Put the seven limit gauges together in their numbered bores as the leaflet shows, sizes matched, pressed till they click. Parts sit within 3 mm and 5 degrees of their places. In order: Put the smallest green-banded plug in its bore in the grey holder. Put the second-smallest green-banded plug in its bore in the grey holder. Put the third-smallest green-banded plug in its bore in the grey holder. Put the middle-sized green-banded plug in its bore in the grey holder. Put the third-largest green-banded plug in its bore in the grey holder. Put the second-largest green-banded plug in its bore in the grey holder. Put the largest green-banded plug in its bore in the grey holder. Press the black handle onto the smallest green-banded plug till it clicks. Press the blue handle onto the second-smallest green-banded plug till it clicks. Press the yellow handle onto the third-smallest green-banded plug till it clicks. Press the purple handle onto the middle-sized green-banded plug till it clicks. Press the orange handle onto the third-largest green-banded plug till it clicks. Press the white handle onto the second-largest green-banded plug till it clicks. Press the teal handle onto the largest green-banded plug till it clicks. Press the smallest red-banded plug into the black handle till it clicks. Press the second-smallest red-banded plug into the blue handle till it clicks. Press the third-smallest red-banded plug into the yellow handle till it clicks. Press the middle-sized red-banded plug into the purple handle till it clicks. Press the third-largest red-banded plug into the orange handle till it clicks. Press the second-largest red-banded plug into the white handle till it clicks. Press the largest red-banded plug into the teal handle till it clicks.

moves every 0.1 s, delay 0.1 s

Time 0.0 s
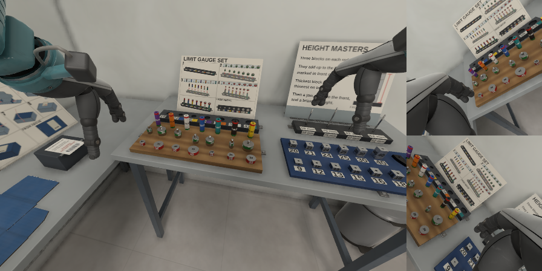C536 R572544324500600500497500600096t515488623i521606624m504606625e626532266 L457549317500600500503500400096t515512623i521394624m504394625e389522272

hold
R500496499e497502502 L500496499e501504504
R500488498e495502508 L500488498e504507509
R500480499501500500500e492499510 L500481499501500500500e507506510
R500476499e490497512 L500476499e510503510
R500479500e490496511 L500478500e510501508
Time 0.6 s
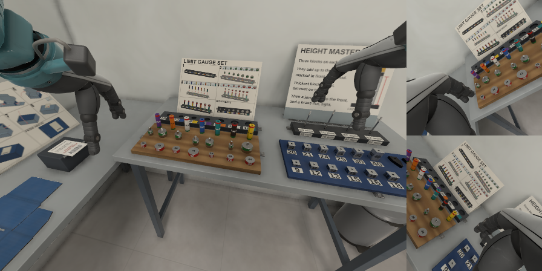C536 R572542326500600501497499600096t515488623i521606624m504606625e624537271 L457548318500600501503501400096t515512623i521394624m504394625e391528277

R500483501499500500500e490495509 L500483502e510501507
R500489502e492496505 L500490502499500500500e509503505
Re494502505 L500497501e508507505
R500501501 Le505506504
hold
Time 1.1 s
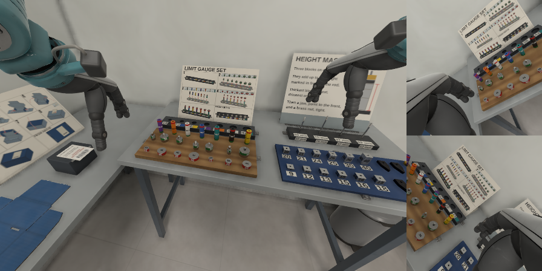C536 R571544330500600500497500600096t515488623i521606624m504606625e620544279 L457550322500600500503500400096t515512623i521394624m504394625e395538285

hold
hold
hold
B505498497
B516493492
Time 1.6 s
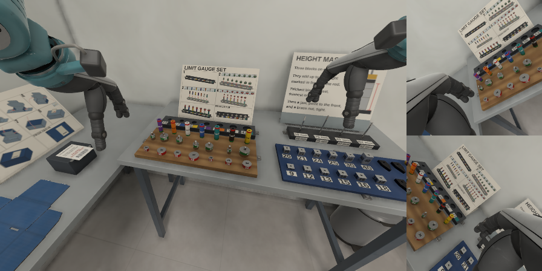C536 R572544330500600500497500600096t515488623i521606624m504606625e619544279 L457550322500600500503500400096t515512623i521394624m504394625e396539285

B528486486
B539481480
B548477476
B553475473
B555473473
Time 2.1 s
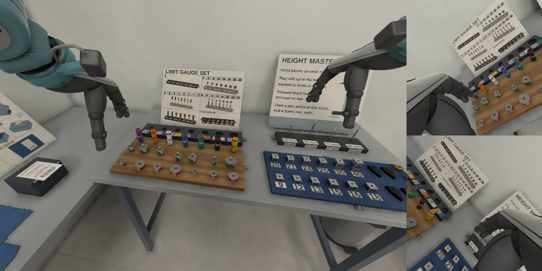C536 R572544330500600500497500600096t515488623i521606624m504606625e618544277 L457550322500600500503500400096t515512623i521394624m504394625e394539281

B553474473
B548477475
B540481479
B529486485
B517491491
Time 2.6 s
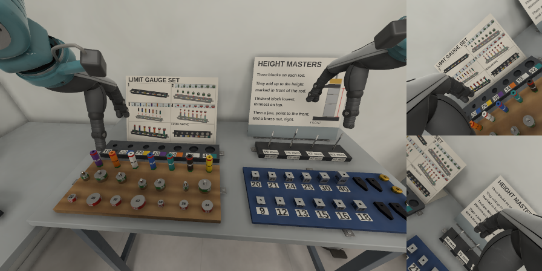C536 R571544330500600500497500600096t515488623i521606624m504606625e618544277 L456550322500600500503500400096t515512623i521394624m504394625e394539282

hold
hold
hold
hold
hold
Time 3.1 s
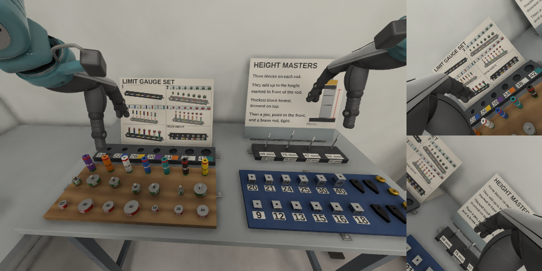C536 R572544330500600500497500600096t515488623i521606624m504606625e620544279 L457550322500600500503500400096t515512623i521394624m504394625e396539285

hold
hold
hold
Li499500500m500510500
Li497500500m500534493
Li495500500m501555471
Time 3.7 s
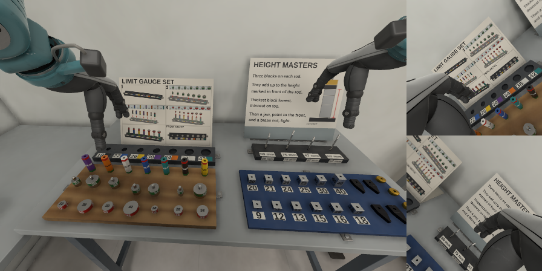C536 R572544330500600500497500600096t515488623i521606624m504606625e619544278 L457550322500600500503500400096t515512623i521394624m504399625e396539285

Li495500500m502550457
Lm502528461
hold
Lm500502492
Lm500501494
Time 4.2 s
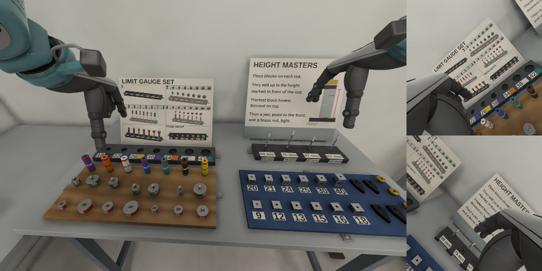C536 R572544330500600500497500600096t515488623i521606624m504606625e620544279 L457550322500600500503500400072t515512623i515395624m506456579e396539285

hold
Li500502501
L502504501t500494502i500511502
L506511501t500489501i500517501e498497498
L511520502500501500500t500489501i500514501e497496497
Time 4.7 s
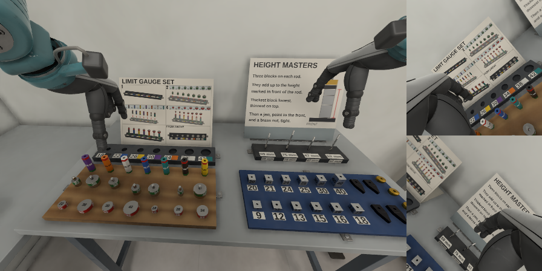C536 R572544330500600500497500600096t515488623i521606624m504606625e620544279 L457551322500600500503500400066t515510624i515401626m506457574e396539285

L515528504t500488500i500510500e498496498
L520537505500502500500t500489500i500511500e501499501
L524545506500503500500t500488500i500511500e508508507
L526549506500503500500t500488500i500511500e513519512
L527550506500503499500t500490500i500505500e515525513
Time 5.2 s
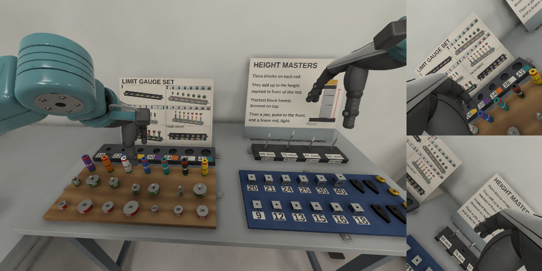C536 R572544330500600500497500600096t515488623i521606624m504606625e620544279 L467569325499600500500500400037t515491625i515421626m506457574e397539285

L527550507500503499500t500490500i500505500e516526512
L527550507501503500500t500497500i500506499e519526512
L525547506501503500500t501487498i502518496m500500497e519525510
L523542505t500498500i500501500m500499500e518526508
L518534504500502499500t500494499i500503500e514525504
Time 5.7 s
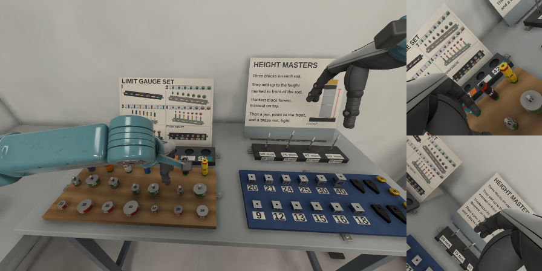C536 R572544330500600500497500600096t515488623i521606624m504606625e619544278 L481595328500600500495500400016t516477624i516435624m506457573e406552292

L514527503t499503501i498491502m500500502
L509517502
Li499495500
Li500498500
hold
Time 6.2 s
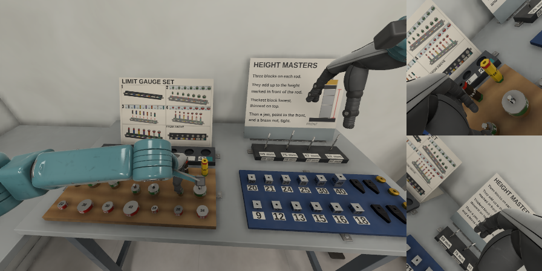C536 R572544330500600500497500600096t515488623i521606624m504606625e619544279 L486605329500600500494500400022t515479625i515427625m506457574e411560293

hold
L499507500t500495500i500503500
L499515500t500493500i500505500
L499518500t500493500i500505500
L500515500t500494500i500505500
L500510500t500495500i500505500
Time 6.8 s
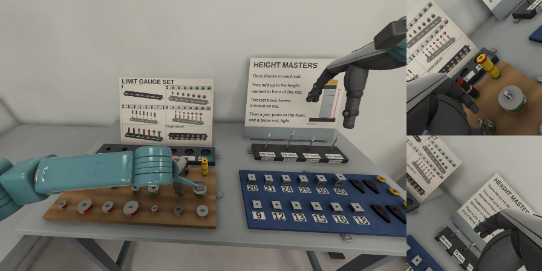C536 R572544330500600500497500600096t515488623i521606624m504606625e620544278 L486609329500600500494500400014t515473625i515431626m506457574e411563292

L500506500t500495500i500505500
Lt500494500i500506500
Lt500494500i500506500
Lt500496500i500506500
Lt500495498i500504498
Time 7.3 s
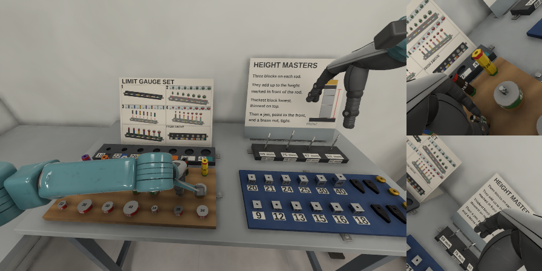C536 R572544330500600500497500600096t515488623i521606624m504606625e620544279 L486612329500600500493500400005t515467625i515437626m506457574e411565292

L500501500t500490497i501509497m500500497
L499500500t501485495i502513495
L497493502m500500497
L493486505i502514496m500500497
L485481510m500500497
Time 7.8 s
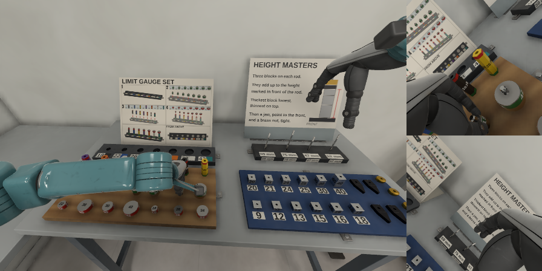C536 R572544330500600500497500600096t515488623i521606624m504606625e619544278 L485612329500600500493500400003t515466625i515439625m506457572e411564292

L477477515m500500497
L469472521e477479491
L463470524m500500497
L458472527
L456478528
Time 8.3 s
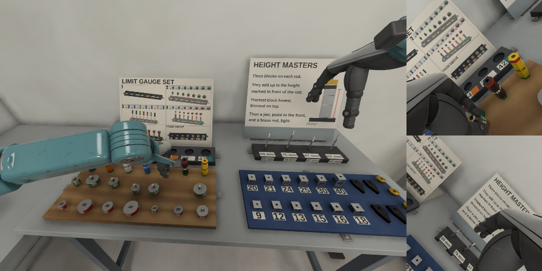C536 R572544330500600500497500600096t515488623i521606624m504606625e619544278 L472599338500600500493500400003t515466625i515439626m506456568e401556288

L454485530m500500497
L453491531
L452496531
L452500531t502485495m500499498e490497491
L453506531e493500493
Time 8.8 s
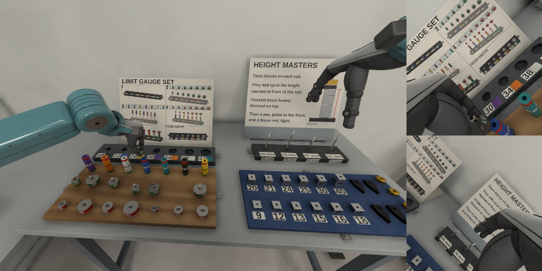C536 R572544330500600500497500600096t515488623i521606624m504606625e620544278 L449592354501600500493500400003t515466625i515439626m506456564e392553282

L454511530501500501500e497502497
L454516530
L454519529
L455519529
L456519529
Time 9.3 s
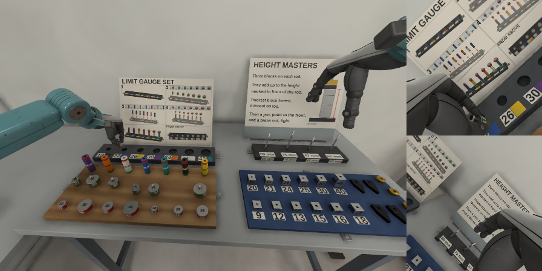C536 R572544330500600500497500600096t515488623i521606624m504606625e620544278 L424598370500600500493500400003t515465625i515439626m506455563e391554281

L460518527
L465516524
L474515518
L484514512
L493510506
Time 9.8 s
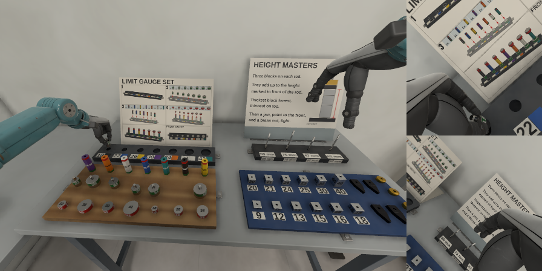C536 R572544330500600500497500600096t515488623i521606624m504606625e620544278 L404607383500600500493500400003t515465625i515439626m506455563e400557288

hold
hold
hold
hold
L500503499
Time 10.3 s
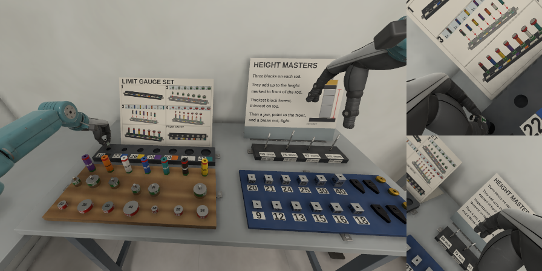C536 R572544330500600500497500600096t515488623i521606624m504606625e620544279 L403609385500600500493500400003t515465625i515439626m506455563e403558289

L500506498
L500507498
L500506499
L500505500
L500507500
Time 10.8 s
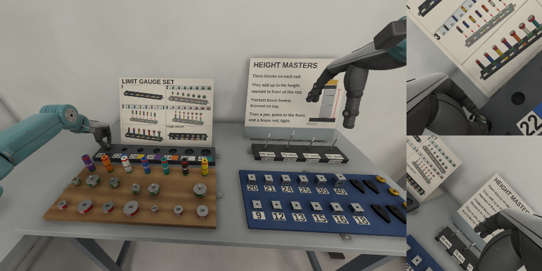C536 R572544330500600500497500600096t515488623i521606624m504606625e619544279 L403612384500600501493501400003t515465625i515439626m506455563e402559289

L500509500
L500510500
L500510500
hold
L499507500499500500500
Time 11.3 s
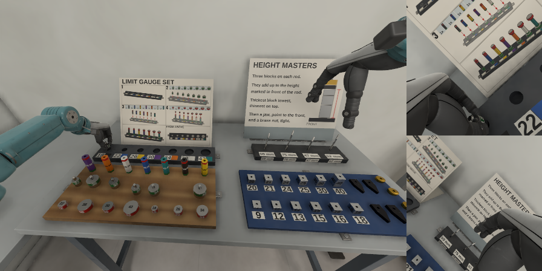C536 R572544330500600500497500600096t515488623i521606624m504606625e619544279 L403613385500600501493501400003t515466625i516440625m506455563e403560289

hold
hold
L498500500
L498495499
L498491500
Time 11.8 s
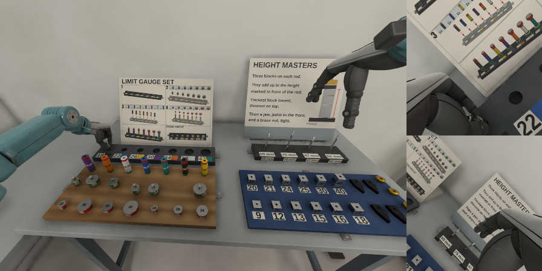C536 R572544330500600500497500600096t515488623i521606624m504606625e619544279 L403613384500600500493500400002t516465625i516440625m506455563e403560289

L500490500t500492497i501507497
L501493500t500494498i501506498
Lt498505502i499496502m500501512
Lt499502502i500499502
Lt499500502i500500502
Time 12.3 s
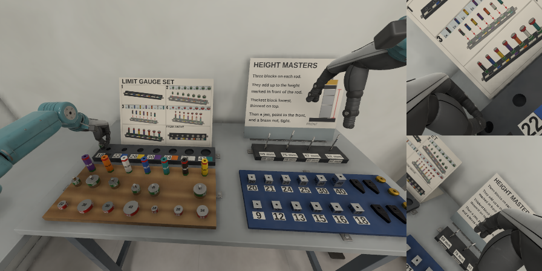C536 R572544330500600500497500600096t515488623i521606624m504606625e620544279 L403610384500600500493500400000t516459623i516445625m506457568e402559289

Lt500497501i501504501
L500498500t500508500i499494500
L500493500t500515500i498485500
L495488500t500519499i499482499
L488486501t500514500
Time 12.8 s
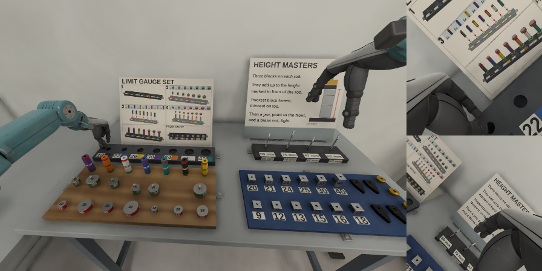C536 R572544330500600500497500600096t515488623i521606624m504606625e620544278 L403608384500600500493500400007t515468625i515437626m506456574e402558289

L484489502
L485493503
L489497502
hold
hold
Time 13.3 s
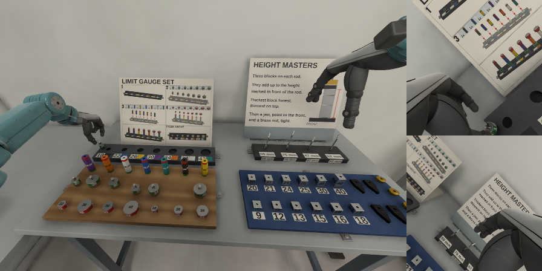C536 R572544330500600500497500600096t515488623i521606624m504606625e619544278 L396604385500600500493500400022t515479625i516427625m506456574e405555291

hold
L500508500t500493500i499504500
L500515500
L501518500i500504500
L500515500t500495500i500505500
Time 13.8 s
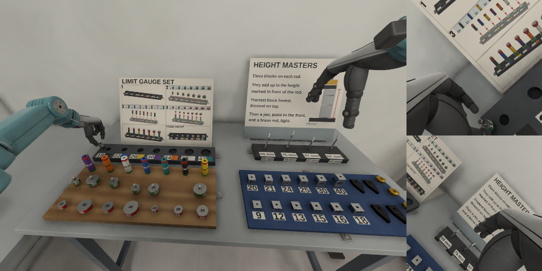C536 R572544330500600500497500600096t515488623i521606624m504606625e620544279 L396608385500600500493500400015t515474625i515430625m506456574e406556291

L500510500t500495500i500505500
L500506500i500505500
Lt500495500i500505500
L500501500t500495500i500505500
Lt500495500i501505500
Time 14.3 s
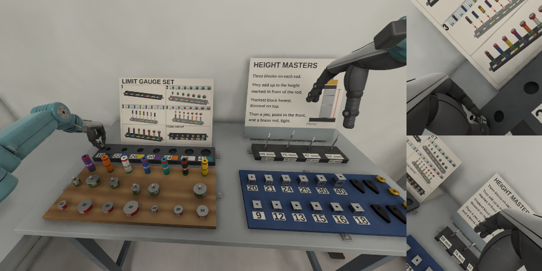C536 R572544330500600500497500600096t515488623i521606624m504606625e620544279 L396612385500600500493500400006t515468625i515437626m506456574e407558292

Lt500497499i500503499
Lt500492497i501507497m500500498
Lt501487495i502512495m500500497
Li502513496
Lt501487496m500500497
Lm500500497
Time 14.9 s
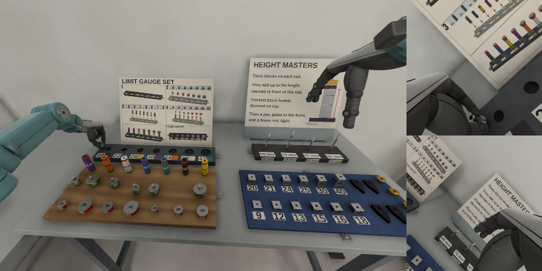C536 R572544330500600500497500600096t515488623i521606624m504606625e620544278 L396612385500600500493500400003t515466624i515439625m506456572e407558292

Lm500500497
Lm500500497
L501498500
L501494500m500500497
L504492500
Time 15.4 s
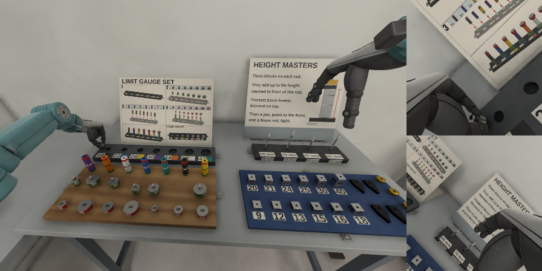C536 R572544330500600500497500600096t515488623i521606624m504606625e620544278 L396611385500600500493500400003t515466624i515439625m507456568e407558291

L511495498m500500497
L515498497e487500492
L514501497m500500497e490499494
L510500499
L505501499
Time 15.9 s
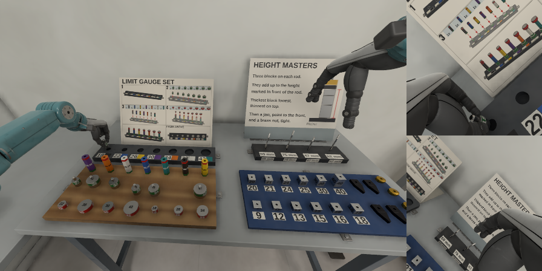C536 R572544330500600500497500600096t515488623i521606624m504606625e620544279 L402610384500600500493500400003t515466624i515439625m507456564e402558289

hold
hold
hold
L501502500
L501505500
L500506500
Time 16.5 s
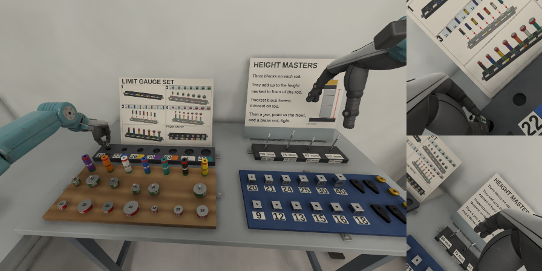C536 R572544330500600500497500600096t515488623i521606624m504606625e620544278 L402610384500600500493500400003t515466624i515439625m507456563e402558288

L500506501
L500506501
L500506500
L500505500
L500505500
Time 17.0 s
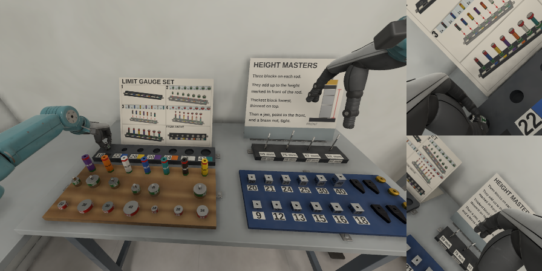C536 R572544330500600500497500600096t515488623i521606624m504606625e619544279 L402613384500600500493500400003t515466624i515439625m507456563e403560289

hold
hold
hold
L500500500t501490497i501509497m500499500
Lt500497499i500503499m500499500
Lt500501500i500499500m500501500
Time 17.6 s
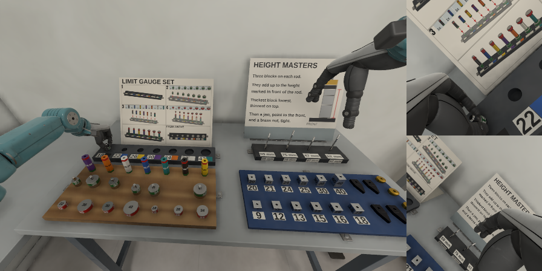C536 R572544330500600500497500600096t515488623i521606624m504606625e620544279 L403615384500600500493500400004t515466624i515439625m507456563e403560289

Lt500501500i500499500m500501500
Lt500502500i500498500
Lt500502500i500498500
Lt500507500i500494500m500500502
Lt500512500i500489500m500500504
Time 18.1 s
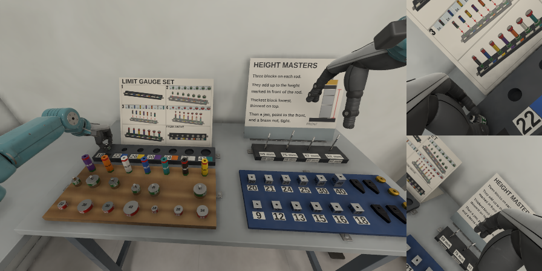C536 R572544330500600500497500600096t515488623i521606624m504606625e620544279 L402615384500600500493500400007t515469624i515436625m507456563e403560289

Lt500511500m500501508
Li500494500m500501507
Lm499500506
Lm499499504
hold
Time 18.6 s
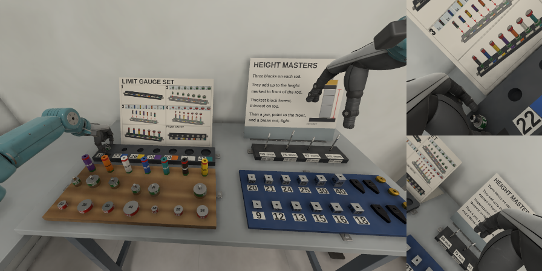C536 R572544330500600500497500600096t515488623i521606624m504606625e620544279 L402615384500600500493500400024t515480624i515425625m507457571e403560289

hold
L500498500m500500501
L500492500
L500485499
L499477493500498500500
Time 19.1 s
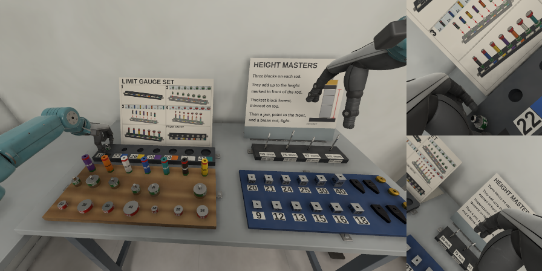C536 R572544330500600500497500600096t515488623i521606624m504606625e620544278 L403613384500600500493500400025t515481624i515425625m506456574e403560289

L498471484500496500500
L496467471500495500500
L496469460500496500500
L495478451500496499500e459488457
L494488447499496499500
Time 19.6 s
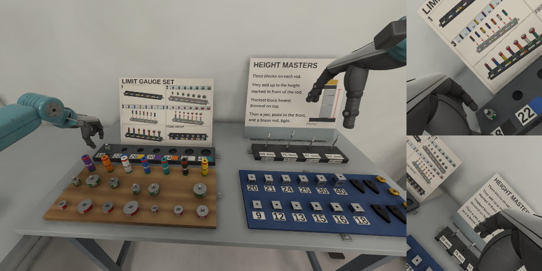C536 R572544330500600500497500600096t515488623i521606624m504606625e620544278 L401599373499600501499501400025t515481624i515425625m506457574e388554278

L494496445499495499500
L495501446499495499500
L495510453499496499500
L496517464499496500500
L498521477499497500500
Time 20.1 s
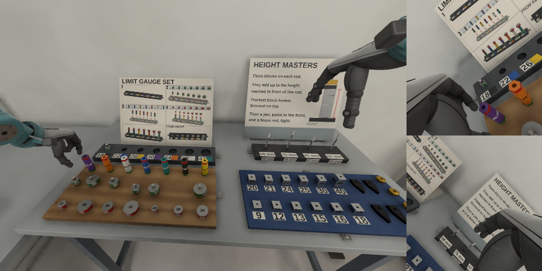C536 R572544330500600500497500600096t515488623i521606624m504606625e620544279 L398597346500600501508501400025t515481624i515425625m506457574e372552254

L499521487
L499514495
hold
L500500500
hold
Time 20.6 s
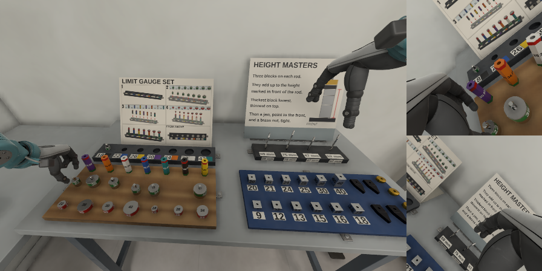C536 R572544330500600500497500600096t515488623i521606624m504606625e620544279 L397605339500600500510500401025t515481624i515425625m506457574e370553248

hold
L500508500t500495500i500505500
L500515500
L500518500t500495500i500505500
L499515500t500495500i500505500
L500511500t500496500i500505500
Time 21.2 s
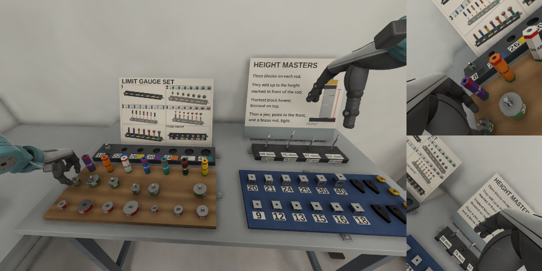C536 R572544330500600500497500600096t515488623i521606624m504606625e620544278 L397609339500600500510500401018t515476624i515429625m506457574e370554248

L500506500500499500500t500496500i500505500
Lt500495500i500505500
Lt500495500i500505500
Lt500495500i500505500
Lt500499500i500502500
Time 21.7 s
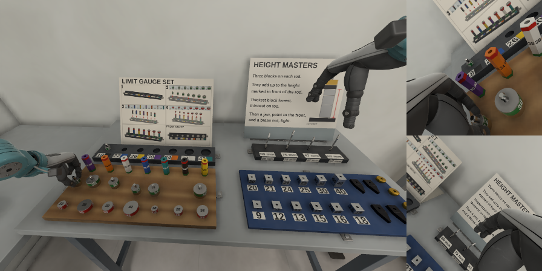C536 R572544330500600500497500600096t515488623i521606624m504606625e619544279 L397613339500600500511500401009t515471625i516436626m506457574e370555249

Lt500495498i500506498m500500499
Lt501490496i502511496m500500497
Lt501486496i502513496
L500499500i502512496m500500497
L500493501m500500497
L501485502m500500497
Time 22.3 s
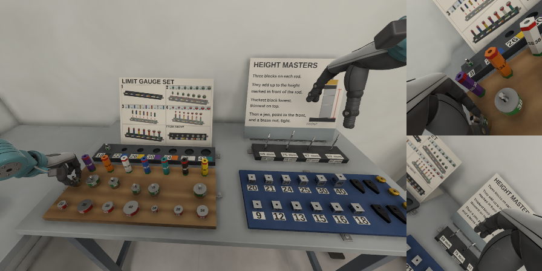C536 R572544330500600500497500600096t515488623i521606624m504606625e620544279 L397613339500600500511500401007t515469624i516438625m506456571e370555249

L502475505500502500500m500500497
L505468509500503500500
L509463516500504500500m500500497
L513462525500504500500e509491525
L517473535500504500500m500500497
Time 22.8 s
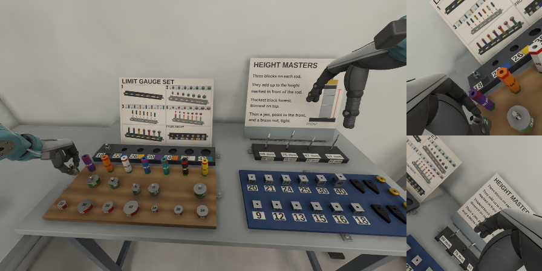C536 R572544330500600500497500600096t515488623i521606624m504606625e620544279 L399599343500600500507500400007t515469624i516438625m506456567e371553252

L521487542500504500500
L523504544500504500500m500499498
L522515543500503500500
L521523542501503501500
L520525541501504501500
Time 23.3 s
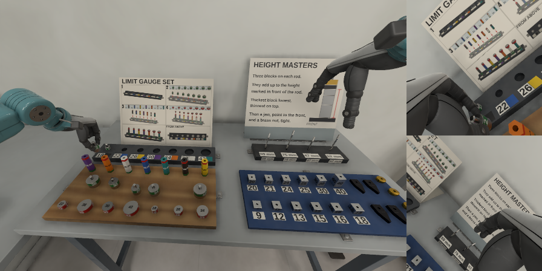C536 R572544330500600500497500600096t515488623i521606624m504606625e619544278 L410595364501600499500499400007t515469624i516438625m506455564e383553272

L518525537501504500500
L516522532501503500500
L512520523501502501500
L508517515
L503511507501501500500
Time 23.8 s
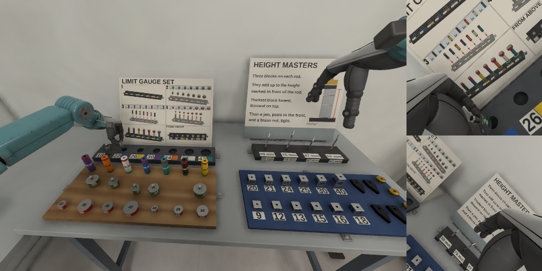C536 R572544330500600500497500600096t515488623i521606624m504606625e619544278 L419606381500600499494499400007t515469624i516438625m506455564e400558287

hold
hold
hold
hold
L500502500
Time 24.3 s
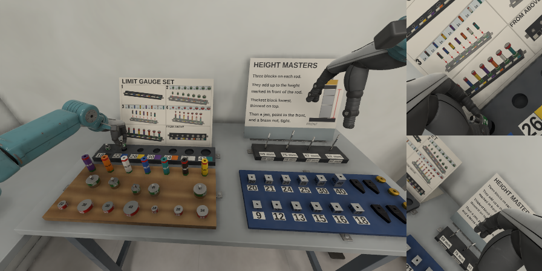C536 R572544330500600500497500600096t515488623i521606624m504606625e619544279 L420609383500600500493500400007t515469624i516438625m506455564e402559288

L500505499
L500506499
L499506500e500499500
L499505500
L500504500
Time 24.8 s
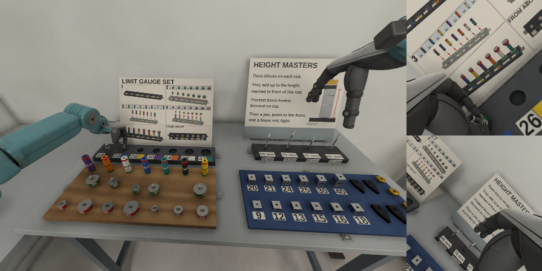C536 R572544330500600500497500600096t515488623i521606624m504606625e620544278 L420612383500600500493500400007t515469624i516438625m506455564e402560288

L500505500
L500505500
L500504500
hold
hold
